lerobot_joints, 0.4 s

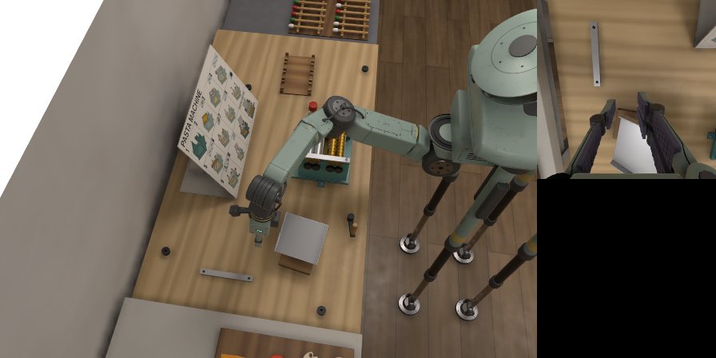R joints 2 112 -86 70 -75 100 70, 728 340 140, 8 -1 -100, -1 -100 1, 34. Torso joints 550. Base. Camera 583 918 1387, 10 -52 -85, -99 -16 -2
{"j1.pos": 2.5, "j2.pos": 112.0, "j3.pos": -85.9, "j4.pos": 70.3, "j5.pos": -74.7, "j6.pos": 99.7, "j7.pos": 70.1, "grip.pos": 29, "t1.pos": 549.5, "forward.pos": 0.0, "left.pos": 0.0, "turn_left.pos": 0.0}

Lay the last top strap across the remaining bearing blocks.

{"j1.pos": -11.7, "j2.pos": 107.5, "j3.pos": -92.2, "j4.pos": 53.0, "j5.pos": -80.6, "j6.pos": 96.1, "j7.pos": 65.1, "grip.pos": 29, "t1.pos": 549.5, "forward.pos": 0.1, "left.pos": 0.0, "turn_left.pos": 0.0}
